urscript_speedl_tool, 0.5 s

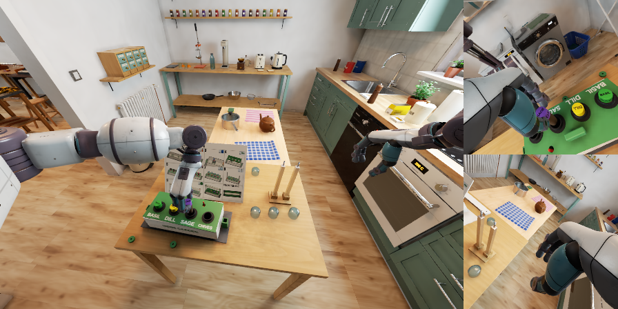R 464 371 381, 0 100 0, -6 0 100, 45, tips 21 25 153, 34 90 155, 9 91 155. L -172 522 335, 0 100 1, 17 -1 98, 21, tips 22 -35 154, 34 -76 155, 9 -77 155. Base. Camera 714, 0 65 76, 100 0 0

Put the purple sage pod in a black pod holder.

speedl(in_tool([0.000, 0.000, 0.000, 0.00, 0.00, 0.00]), a=5) # right
rq_move(158) # right
set_thumb([0.000, 0.000, 0.000]) # right
set_index([0.000, 0.000, 0.000]) # right
set_middle([0.000, 0.000, 0.000]) # right
speedl(in_tool([0.001, -0.003, 0.085, 0.00, 0.00, 0.00]), a=5) # left
rq_move(243) # left
set_thumb([0.000, 0.000, 0.000]) # left
set_index([0.000, 0.000, 0.000]) # left
set_middle([0.000, 0.000, 0.000]) # left
set_base([0.000, 0.000, 0.000])
